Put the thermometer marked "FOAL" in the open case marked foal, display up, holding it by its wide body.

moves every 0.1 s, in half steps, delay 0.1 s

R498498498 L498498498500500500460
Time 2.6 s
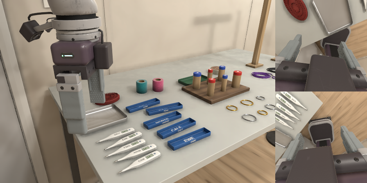C524 R476544333501600500488500401094e429435327 L449552423499600500488500401094e430428420

L512502486500496498460
L532506466502488494460
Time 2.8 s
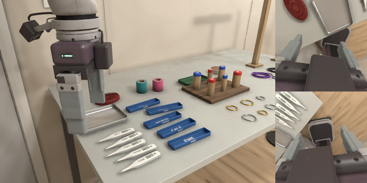C524 R476544333501600500488500401094e429435327 L449552423499600500488500401076e430428420

L552512446502482490461
L566514430502478488500
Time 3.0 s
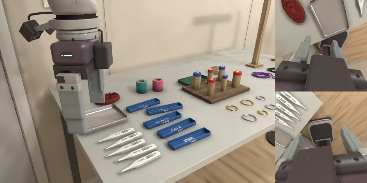C524 R476544333501600500488500401094e429435327 L454553419501600501493501400037e431429417

L570516424502474488500
L574516422502474486500
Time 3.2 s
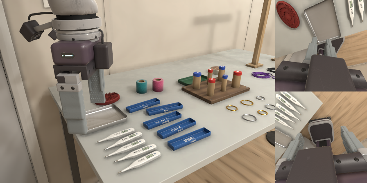C524 R476544333501600500488500401094e429435327 L461555411505600502502502400022e434432412

L574518422500474486500
L572518422500474486500
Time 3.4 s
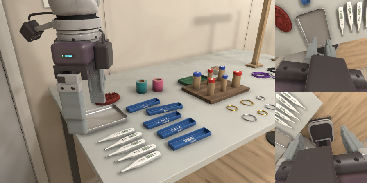C524 R476544333501600500488500401094e429435327 L469557404509599505511503401022e435435405

L570522424500474486500
L572528426502474486500
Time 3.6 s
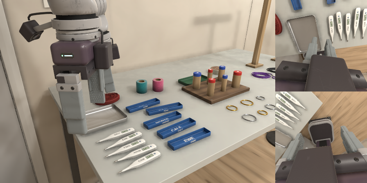C524 R476544333501600500488500401094e429435327 L475559398512599506519503402022e437440400

L572536428502472486500
L568544432502474486500
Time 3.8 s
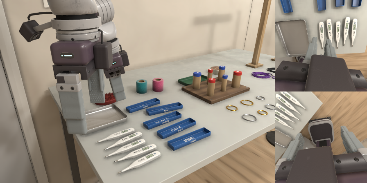C524 R476544333501600500488500401094e429435327 L483562390516598508528503404022e438446394

L558554440502474484500
L548566452502476486500
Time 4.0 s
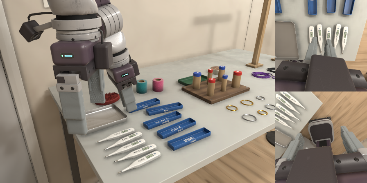C524 R476544333501600500488500401094e429435327 L492568381520597512540503408022e440454389

L532566468500480486500
L516560484500484490500
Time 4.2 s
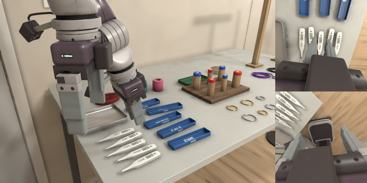C524 R476544333501600500488500401094e429435327 L496576377523596515548502412022e441464385

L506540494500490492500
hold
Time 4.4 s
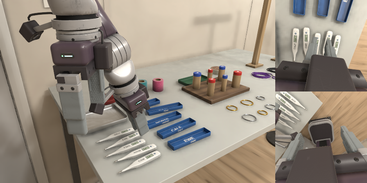C524 R476544333501600500488500401094e429435327 L498581376525596516552501415022e441472383

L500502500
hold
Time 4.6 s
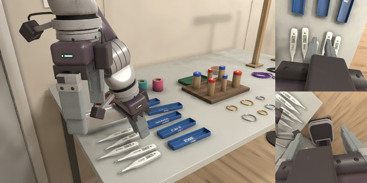C524 R476544333501600500488500401094e429435327 L498582376526595517553500415022e441475383

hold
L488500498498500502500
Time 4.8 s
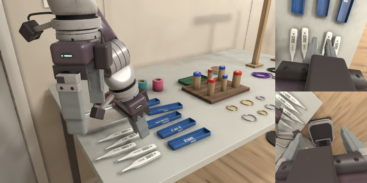C524 R476544333501600500488500401094e429435327 L498583376526595517553500415022e441475383

L474504492496502506500
L464508486494504508500
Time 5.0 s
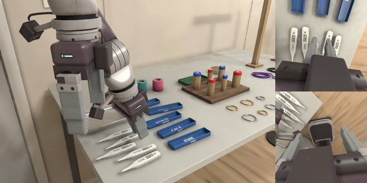C524 R476544333501600500488500401094e429435327 L497583375526595516553500415022e441475383

L460510484494504510500
L456512484496504508500
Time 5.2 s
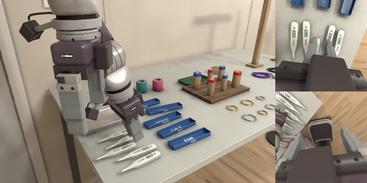C524 R476544333501600500488500401094e429435327 L493584374522597513551500414022e441474383

L456512484
L458510486
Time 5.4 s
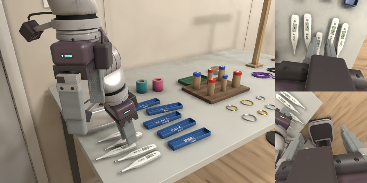C524 R476544333501600500488500401094e429435327 L489586372520597512550500414022e440473382

L462510488
L470514490
